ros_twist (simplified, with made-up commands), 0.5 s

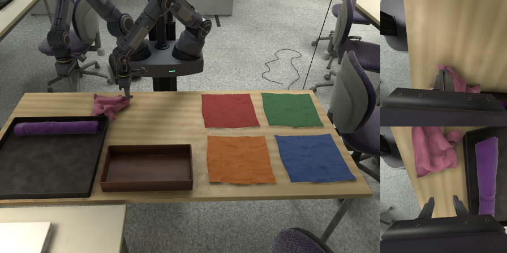R 393 -403 144, 0 0 -100, 99 -12 0, 46. L 359 -163 47, 0 0 -100, 100 0 0, 2. Base. Camera 1567 88 927, -74 4 -67, 4 100 1

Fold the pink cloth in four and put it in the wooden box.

right_twist: {linear: {x: -0.108, y: 0.110, z: -0.089}, angular: {x: 0.00, y: 0.00, z: -0.15}}
right_gripper: {position: 0.039}
left_twist: {linear: {x: 0.000, y: 0.000, z: 0.000}, angular: {x: 0.00, y: 0.00, z: 0.00}}
left_gripper: {position: 0.002}
cmd_vel: {linear: {x: 0.000, y: 0.000}, angular: {z: 0.000}}
